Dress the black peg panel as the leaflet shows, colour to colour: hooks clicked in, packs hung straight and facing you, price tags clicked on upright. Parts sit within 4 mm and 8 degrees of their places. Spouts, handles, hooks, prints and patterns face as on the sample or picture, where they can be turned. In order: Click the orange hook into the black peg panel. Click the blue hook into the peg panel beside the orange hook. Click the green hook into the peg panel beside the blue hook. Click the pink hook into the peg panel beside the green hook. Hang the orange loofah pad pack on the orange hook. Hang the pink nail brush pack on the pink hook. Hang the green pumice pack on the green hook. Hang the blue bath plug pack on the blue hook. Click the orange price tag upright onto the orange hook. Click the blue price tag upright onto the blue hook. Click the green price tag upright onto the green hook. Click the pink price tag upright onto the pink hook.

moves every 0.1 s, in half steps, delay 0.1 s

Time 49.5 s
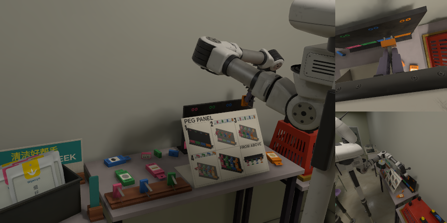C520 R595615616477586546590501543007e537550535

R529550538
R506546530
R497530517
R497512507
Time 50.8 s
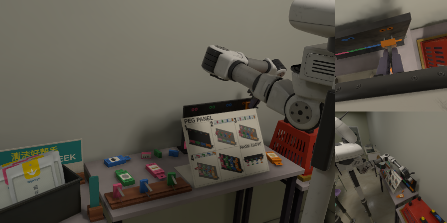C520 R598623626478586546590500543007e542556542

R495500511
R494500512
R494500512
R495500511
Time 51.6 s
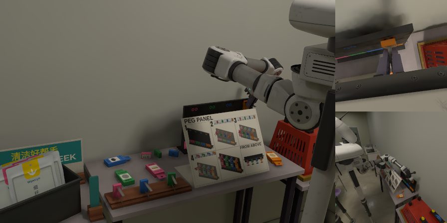C520 R596623630478586546590500543007e543557543

R494500512
R493500515
R491502516
R490502521
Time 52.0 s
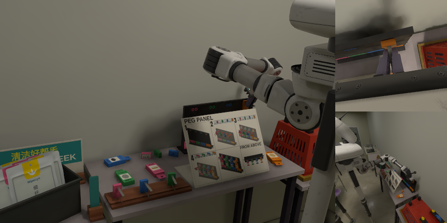C520 R596623630478586546590500543007e544557543

R500502503500500500500
hold
hold
hold
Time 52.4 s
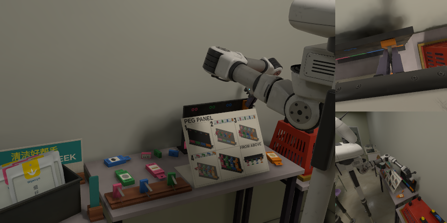C520 R596623630477586546590500543007e544557543

hold
hold
R500500500502500499500
R500500497
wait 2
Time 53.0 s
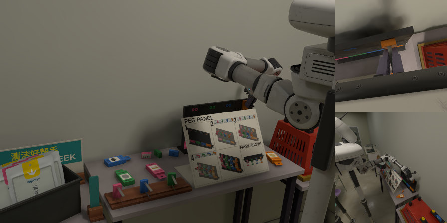C520 R596623630478586546590500543007e543557543

R500500500500500500500
hold
hold
hold
R500500500500500500516
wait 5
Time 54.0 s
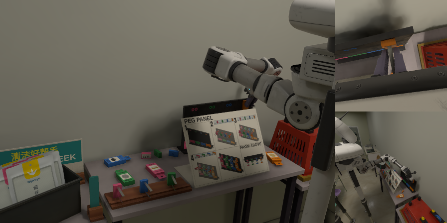C520 R596623630478586546590500543023e543557543

R500498497
R504480485
R508456470
R490444441
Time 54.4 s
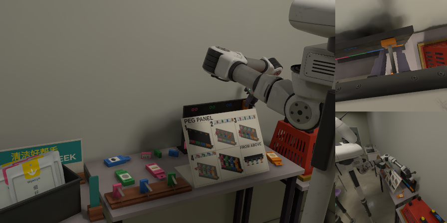C520 R597621629478586546590500543023e542555541

R461446413
R437456395
R425466389
R420476388
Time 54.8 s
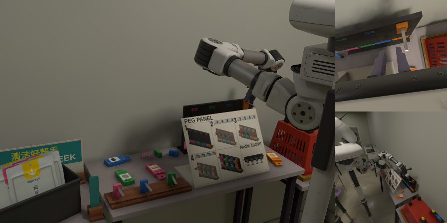C520 R587610608478586547590500543023e529547526

R417482387
R412488388
R409494390
R405506395
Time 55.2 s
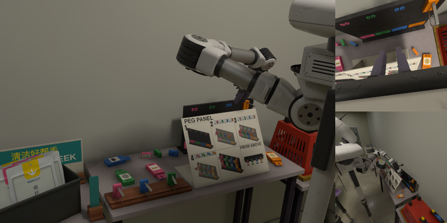C520 R569607586477586546590500543023e515544499

R403516399
R400524402
R399530404e490522339
R400536406497498500500e503524340
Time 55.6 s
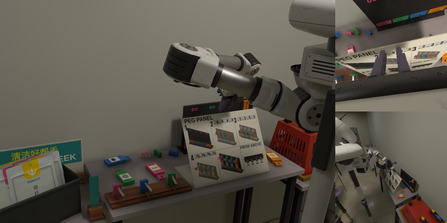C520 R549612566478586546590501543023e509548467

R401542410e516524345
R401544413
R401548413
R401548413
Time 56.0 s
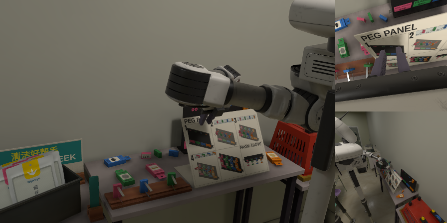C520 R531620550478587544590501544023e514554436

R401550413
R402552415
R403556414e553514422
R407558411497500500500e549512434
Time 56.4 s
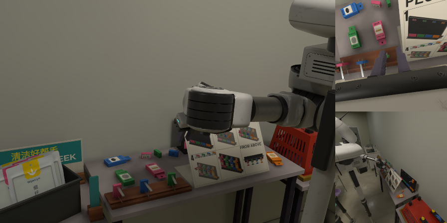C520 R509632529478587544590501544023e525559416

R411558411e547514441
R417562412e540524455
R423566414e534524462
R444566434
